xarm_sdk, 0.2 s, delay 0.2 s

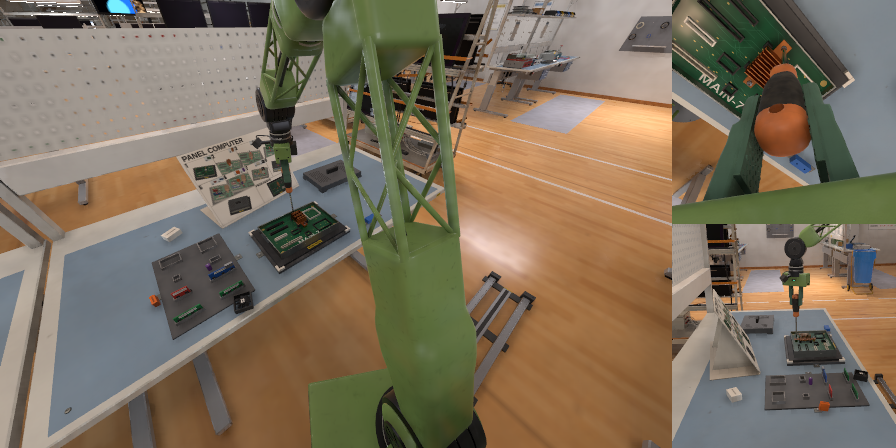R 739 237 210, 1 0 -100, 100 3 1, 31. Base. Camera 22 181 618, 74 -12 -66, -16 -99 0
arm.set_servo_cartesian([738.9, 236.6, 210.1, 179.7, -0.1, 91.5])
arm.set_gripper_position(252)
base.move(0.0, 0.0, 0.0)

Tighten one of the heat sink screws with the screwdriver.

arm.set_servo_cartesian([740.0, 236.8, 206.1, 179.8, 0.0, 52.9])
arm.set_gripper_position(175)
base.move(0.0, -0.1, 0.0)
